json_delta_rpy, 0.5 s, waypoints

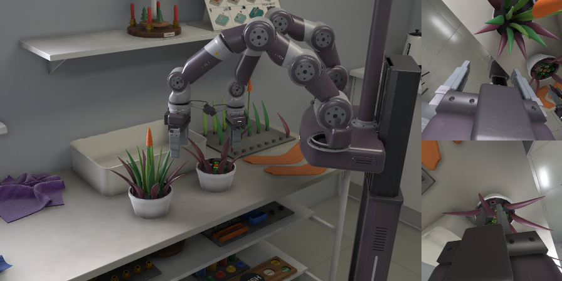R 395 -93 174, -2 -1 -100, -47 88 0, 22. L 523 239 283, 0 0 -100, 0 -100 0, 94. Base. Camera 143 1649 922, 18 -90 -39, -98 -20 2

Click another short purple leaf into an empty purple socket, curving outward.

{"right": {"position": {"x": 1.9, "y": 3.7, "z": -20.5}, "rotation": {"roll": 0.4, "pitch": -0.2, "yaw": -0.5}, "grip": 0.00}, "left": {"position": {"x": -0.2, "y": -0.5, "z": 0.2}, "rotation": {"roll": 0.0, "pitch": 0.1, "yaw": 0.0}}, "base": {"forward": 0.2, "left": 0.0, "turn_left": 0.0}}
